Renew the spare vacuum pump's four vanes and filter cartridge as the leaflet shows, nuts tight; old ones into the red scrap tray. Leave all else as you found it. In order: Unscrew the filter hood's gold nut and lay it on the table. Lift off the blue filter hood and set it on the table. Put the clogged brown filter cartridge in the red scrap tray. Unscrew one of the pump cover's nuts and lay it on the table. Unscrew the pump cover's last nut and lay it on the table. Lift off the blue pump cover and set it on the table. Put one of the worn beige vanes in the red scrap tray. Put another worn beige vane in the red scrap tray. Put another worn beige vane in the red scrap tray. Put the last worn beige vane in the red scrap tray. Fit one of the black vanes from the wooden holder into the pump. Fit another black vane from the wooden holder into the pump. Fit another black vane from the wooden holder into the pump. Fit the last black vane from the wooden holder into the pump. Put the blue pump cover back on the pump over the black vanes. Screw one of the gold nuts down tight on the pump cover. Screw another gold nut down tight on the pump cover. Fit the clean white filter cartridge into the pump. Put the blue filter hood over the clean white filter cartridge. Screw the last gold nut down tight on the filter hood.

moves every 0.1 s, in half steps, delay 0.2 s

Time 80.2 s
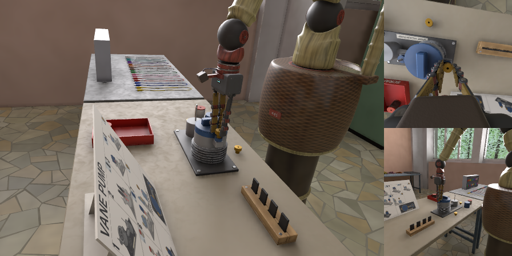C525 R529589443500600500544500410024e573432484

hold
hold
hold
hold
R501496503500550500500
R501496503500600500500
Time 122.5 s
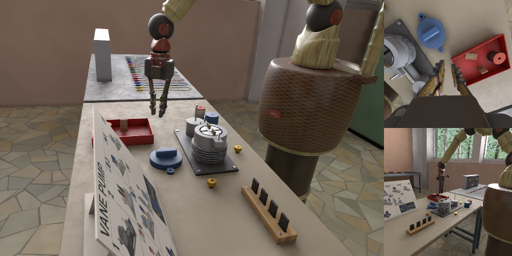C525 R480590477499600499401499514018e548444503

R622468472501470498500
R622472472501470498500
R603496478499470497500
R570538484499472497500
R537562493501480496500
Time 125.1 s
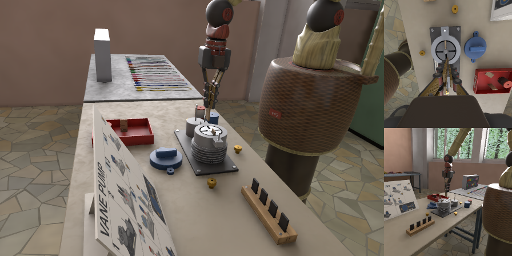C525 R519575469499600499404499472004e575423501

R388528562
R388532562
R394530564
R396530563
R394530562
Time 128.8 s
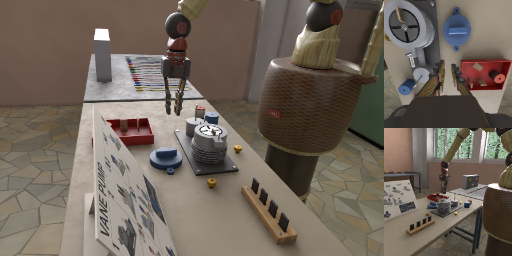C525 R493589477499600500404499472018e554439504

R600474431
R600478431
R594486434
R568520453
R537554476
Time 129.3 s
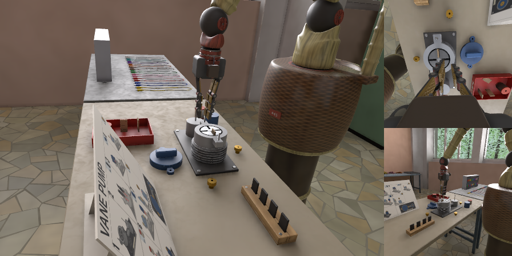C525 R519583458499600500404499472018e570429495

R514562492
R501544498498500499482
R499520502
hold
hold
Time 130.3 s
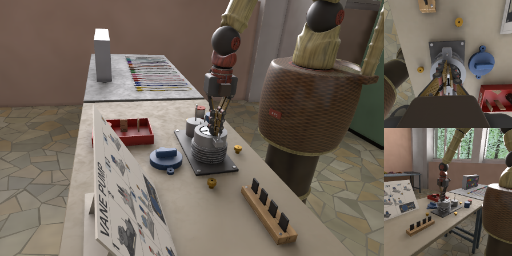C525 R526594453500600500404500472004e570435488

hold
hold
hold
hold
hold
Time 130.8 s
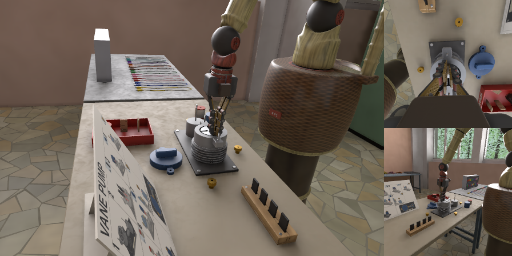C525 R526594453500600500404500472004e570435488

hold
hold
hold
hold
hold
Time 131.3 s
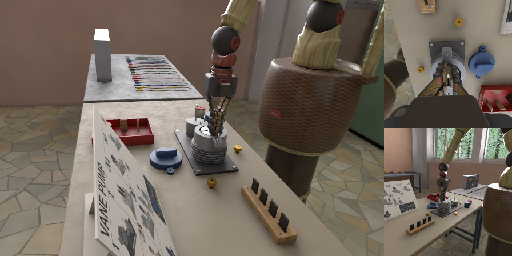C525 R526594453500600500404500472004e569435488

hold
hold
hold
hold
hold
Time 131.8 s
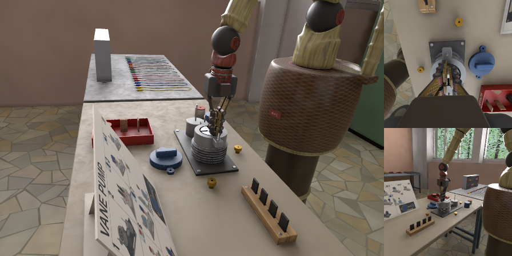C525 R526594453500600500404500472004e569435488

R501474503
R501450503
R501430503
R498424506
R480418514
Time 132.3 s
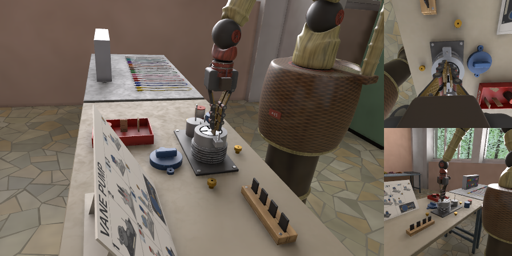C525 R526588453500600500404500472004e572432489

R456422526
R424458541
R400502553
R390528558
R388528557
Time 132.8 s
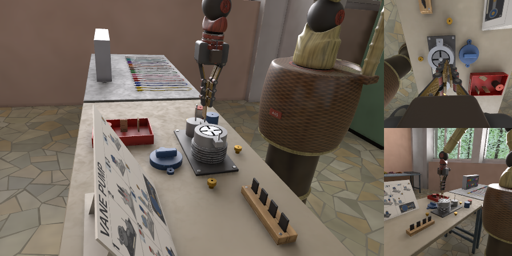C525 R514572459500600499404500472004e575423498

R392528557
R396530558
R394532557501498503500
R392534557
R392536557
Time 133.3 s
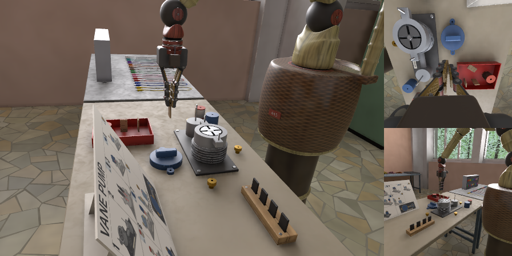C525 R485581473501600499404501472004e556435502

R400544553
R427566538
R459590523
R486592508
R500576500
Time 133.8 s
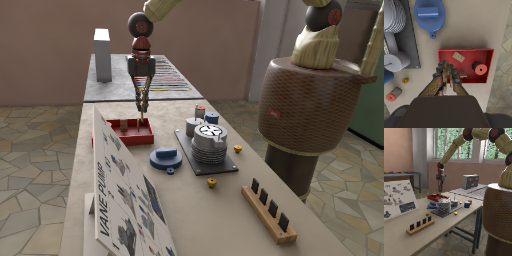C525 R460595486502600499404501471004e538453508

R505552498
R504532500
R502512501
hold
R503498499
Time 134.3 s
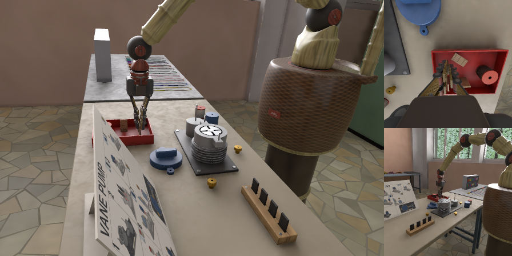C525 R459611486500600500404500471004e532466507

hold
hold
R503498499500500500512
hold
hold
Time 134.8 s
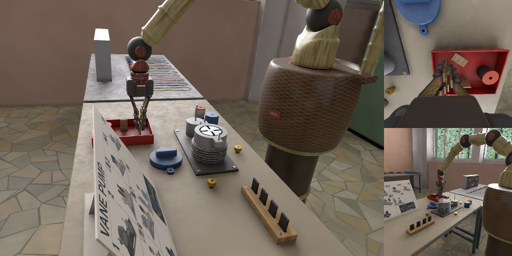C525 R459611486500600500404500471004e532467507

hold
hold
hold
R504492500
R504476500
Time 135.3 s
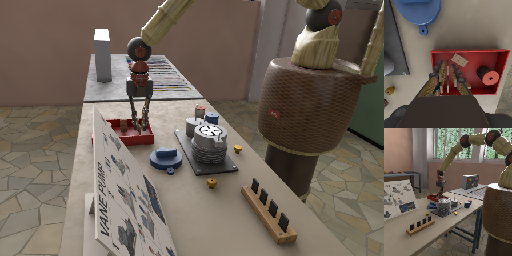C525 R459611486500600500404500471018e532467507

R505454498
R522436483
R548430465
R571438444
R586454433
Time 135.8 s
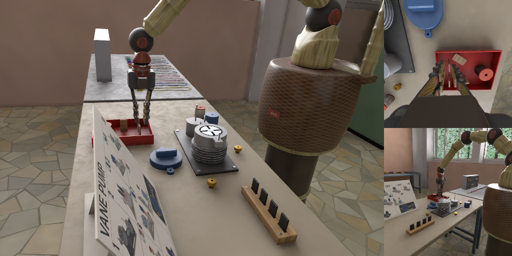C525 R462602484500600500404500471018e535461507

R593468427
R591468426
R593468427
R593466427
R593470427
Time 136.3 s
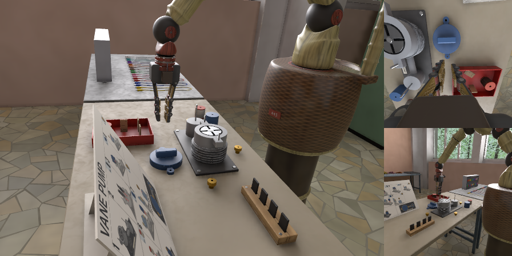C525 R484591466499600500404499471018e549445498

R593474427
R594478425
R594482425
R593486427
R593492427
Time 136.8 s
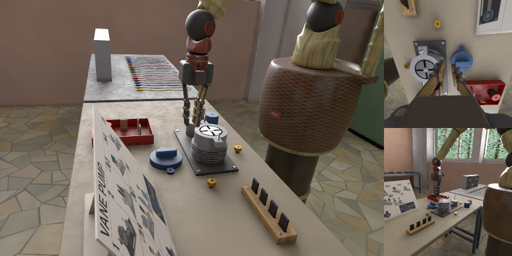C525 R509584446499600500404499471018e564436488

R593506427
R590522428
R587536431
R584546432
R583550436
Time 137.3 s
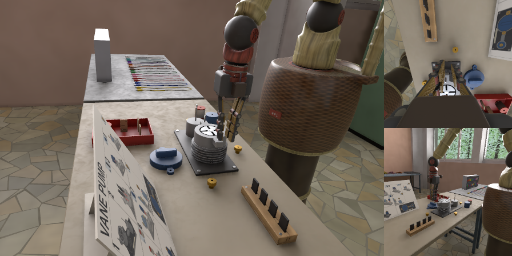C525 R531586428499600501404500471018e576434477

R580550439
R565540450
R546528464
R522512483496500499500
R508502497
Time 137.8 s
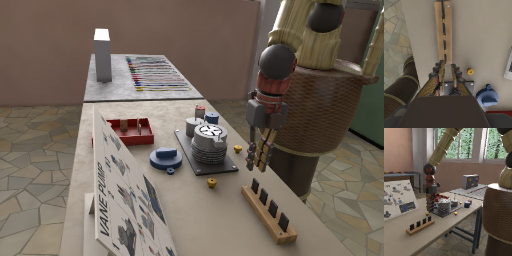C525 R553599410499600501404500471018e584443463

R499496502
hold
hold
hold
R499496504
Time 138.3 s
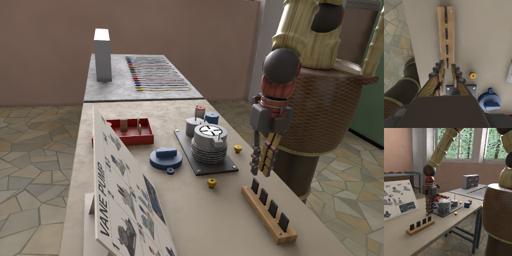C525 R555600409500600500404500471018e585444462

R498496506
hold
hold
hold
R501516503
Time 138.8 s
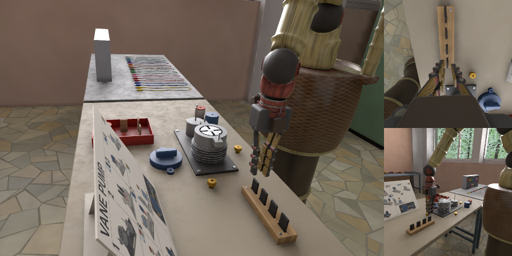C525 R554600409500600500404500471018e585444462

R503536503500502500500
R503546503
R501540503
R502524505
hold
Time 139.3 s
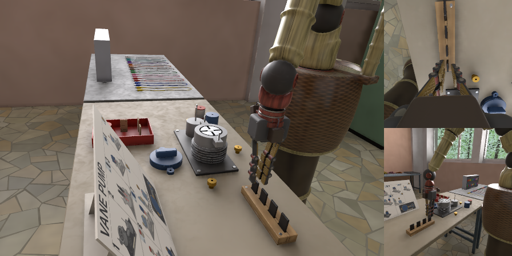C525 R555608409500600500404500472018e584449459

hold
R501494503500500500482
hold
hold
hold
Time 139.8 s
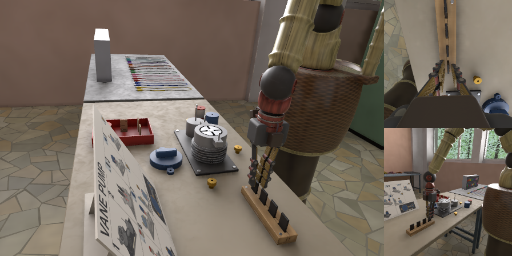C525 R555610409500600500404500472018e583451458

hold
hold
hold
hold
hold
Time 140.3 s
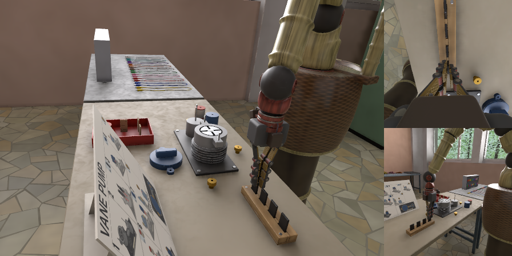C525 R555610409500600500404500472005e583451458

hold
hold
hold
R501474503
R501450503
R499420504
